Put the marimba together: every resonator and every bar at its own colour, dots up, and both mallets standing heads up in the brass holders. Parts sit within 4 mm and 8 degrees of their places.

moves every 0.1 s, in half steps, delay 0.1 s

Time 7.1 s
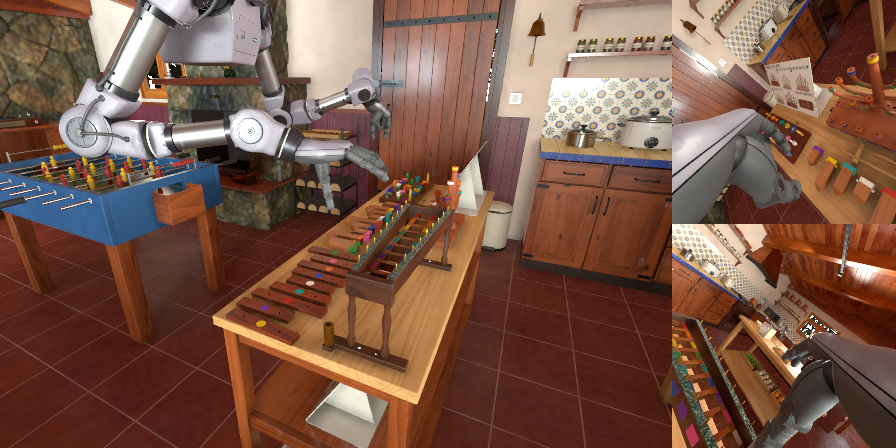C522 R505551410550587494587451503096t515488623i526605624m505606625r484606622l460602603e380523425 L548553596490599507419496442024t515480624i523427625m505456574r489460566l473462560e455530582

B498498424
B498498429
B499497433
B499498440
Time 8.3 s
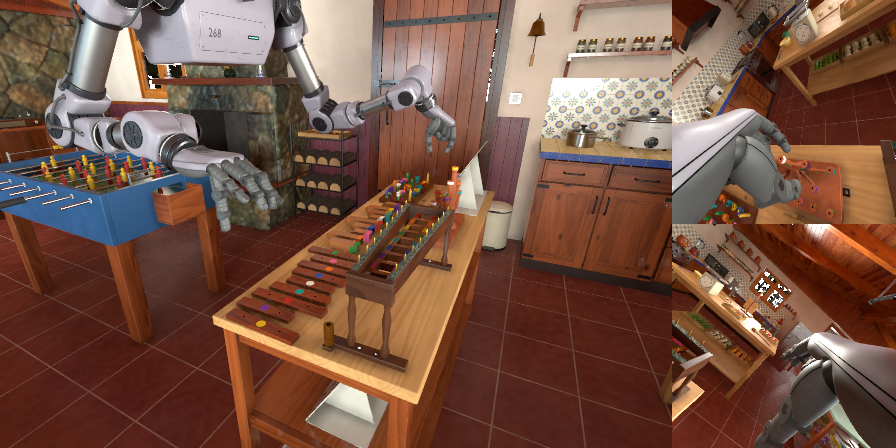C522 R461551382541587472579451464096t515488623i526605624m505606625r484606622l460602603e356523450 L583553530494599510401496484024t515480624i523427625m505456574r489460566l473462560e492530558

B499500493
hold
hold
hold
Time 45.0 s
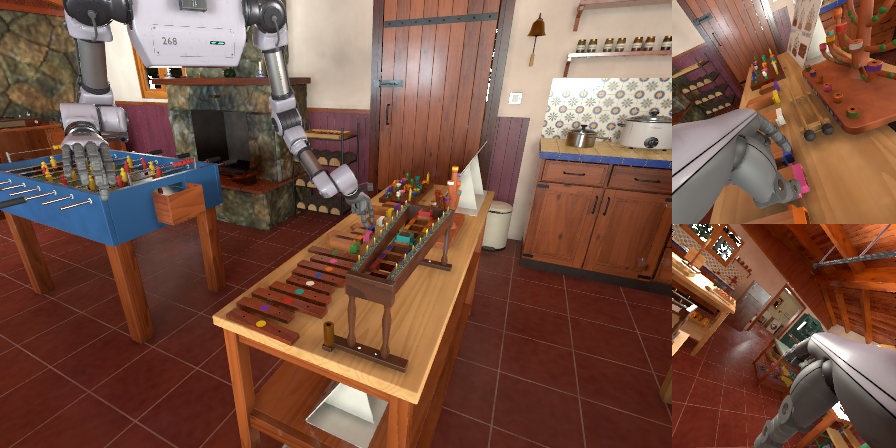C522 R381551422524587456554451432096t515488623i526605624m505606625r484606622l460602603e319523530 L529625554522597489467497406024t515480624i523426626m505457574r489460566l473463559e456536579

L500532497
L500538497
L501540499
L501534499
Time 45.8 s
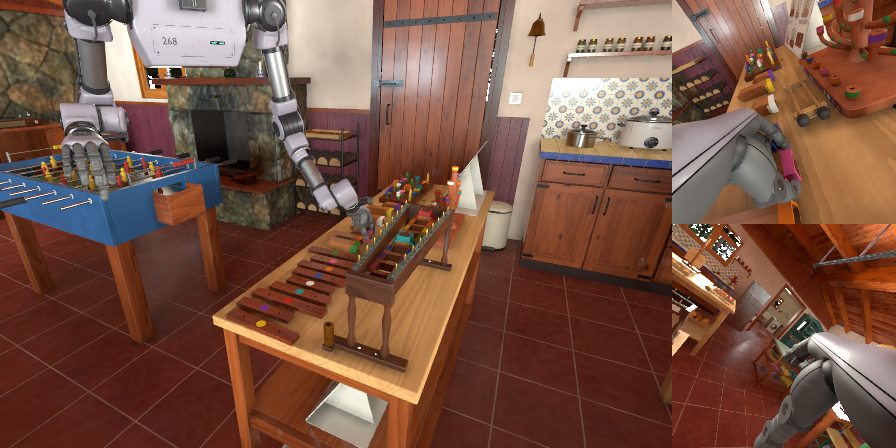C522 R381551422524587456554451432096t515488623i526605624m505606625r484606622l460602603e319523531 L529637554522597489467497406024t515480624i523426626m505457574r489460566l473463559e458539570

hold
Lt500497500i499504500
Lt500495500i499506500
hold
Lt500496500i499506500
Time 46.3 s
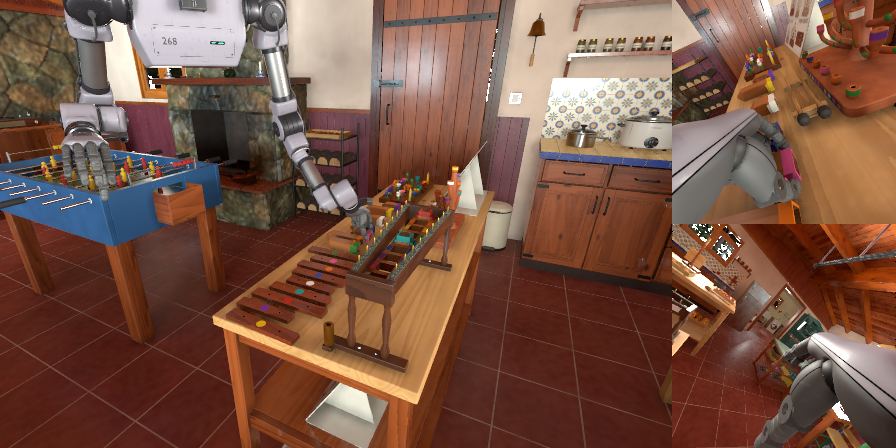C522 R381551422524587456554451432096t515488623i526605624m505606625r484606622l460602603e319523530 L529637554522597489467497406019t515477624i523430626m505457574r489460566l473463559e458539570

Lt501499500i500503499
Li500504499m500500498r500500499l500500499
L500496500i500503499r500500498l500500498
L497490503t500497499m500500497
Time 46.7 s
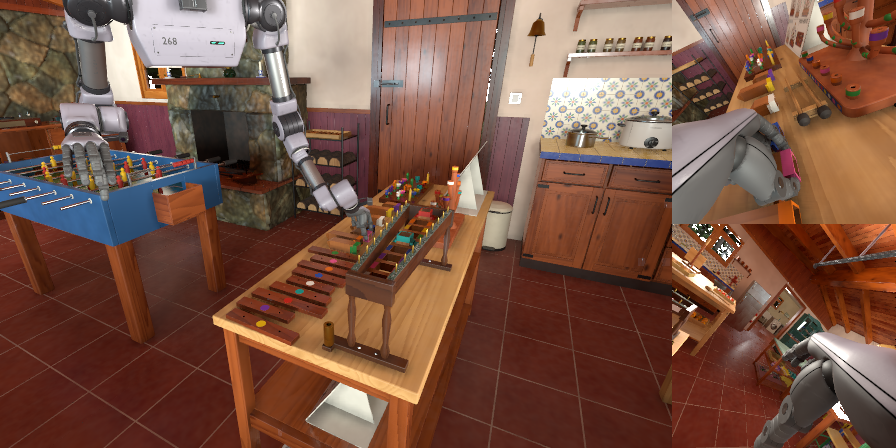C522 R381551422524587456554451432096t515488623i526605624m505606625r484606622l460602603e319523530 L529637554522597489467497406019t515478625i522432626m505457573r489460565l473463558e458539570

L491478505r500500498
L485466508
L484458509
L483454511
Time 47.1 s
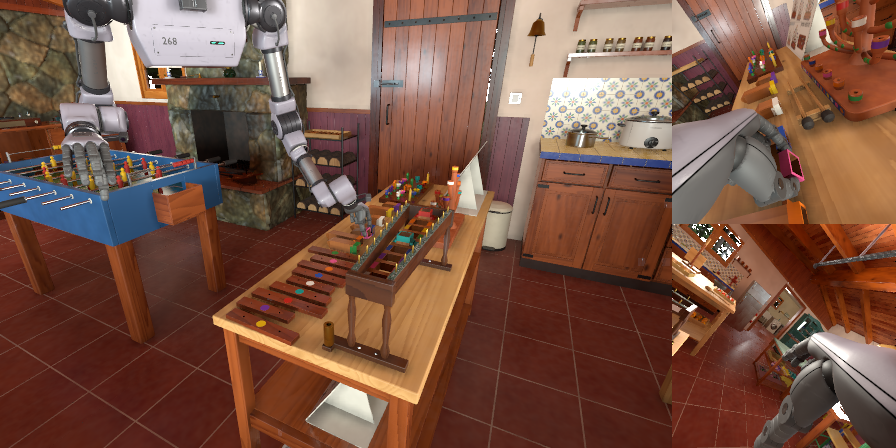C522 R381551422524587456554451432096t515488623i526605624m505606625r484606622l460602603e319523530 L527631555522597489467497406018t515477624i522432626m505457571r489460563l473463557e455537577

L484458509
L485464508
L491476505
L494484503
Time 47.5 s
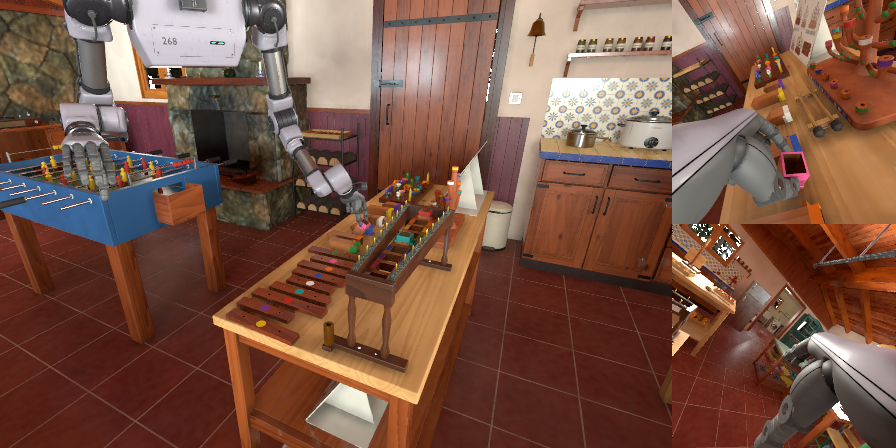C522 R381551422524587456554451432096t515488623i526605624m505606625r484606622l460602603e319523530 L523623557522597489467497406018t515477624i522432626m505457571r489460563l473463557e451535584

L497492500
hold
L500500500
hold
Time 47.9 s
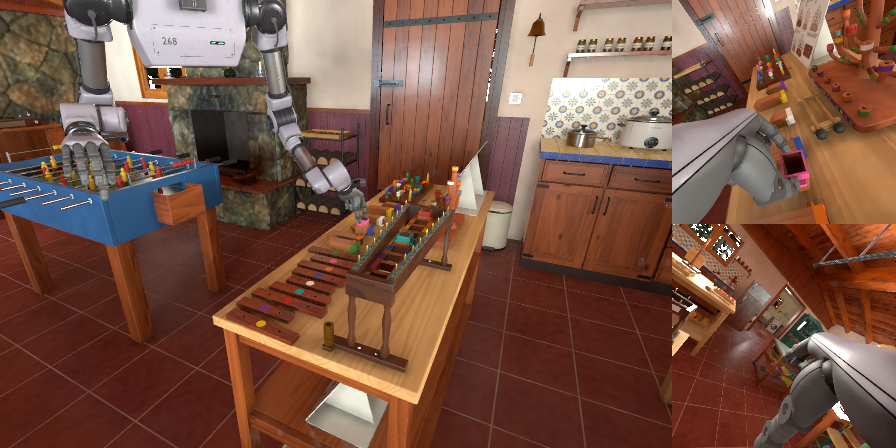C522 R381551422524587456554451432096t515488623i526605624m505606625r484606622l460602603e319523530 L523622557522597489467497406018t515477624i522432626m505457571r489460563l473463557e451534585

hold
L500488497500502500500t501496500i500504499m500500499r500499499l500499499
L500474492500504500500m500500498r500499498l500499498
L501458475497510500500
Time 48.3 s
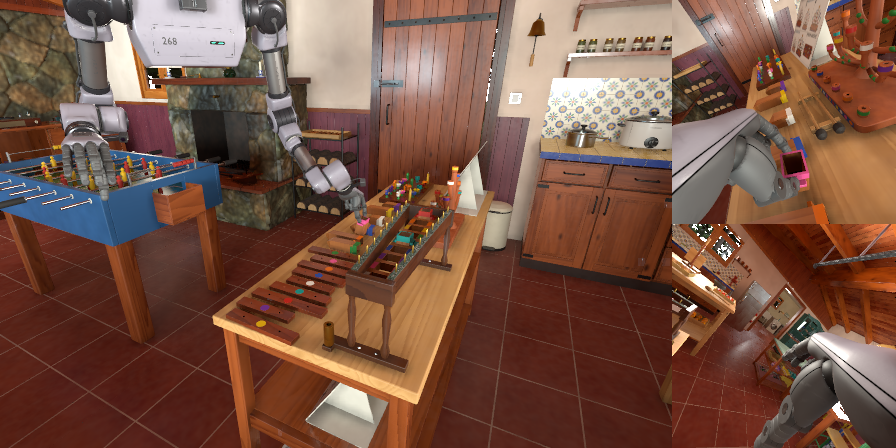C522 R381551422524587456554451432096t515488623i526605624m505606625r484606622l460602603e319523530 L523619556522597489466497406017t515476624i522433625m505457570r489459562l473462556e451534586

L502446452496518498500t500496499m500500498
L503442429496526498500i500504499r500500499l500500499
L502440417496530498500
L504442412496530498500
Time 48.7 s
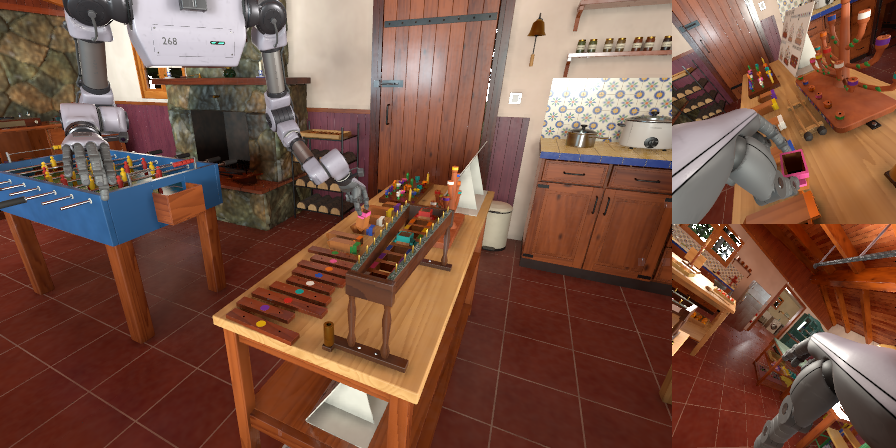C522 R381551422524587456554451432096t515488623i526605624m505606625r484606622l460602603e319523531 L523607542520596482450494413016t514476624i522433625m505457568r489459561l473462555e448534585

L504440412496532498500
L505442411496532498500
L505442414496532498500
L505440411493532498500
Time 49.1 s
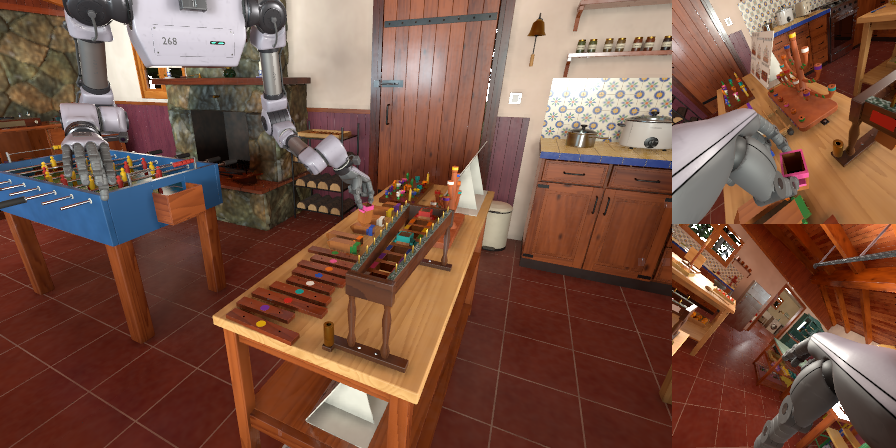C522 R381551422524587456554451432096t515488623i526605624m505606625r484606622l460602603e319523531 L524594523516596475432493427016t514476624i522433625m505457568r488459561l473462555e445537578

L504442412493532498500
L504442412494532500500
L505442411496532498500
L505444411494532497500
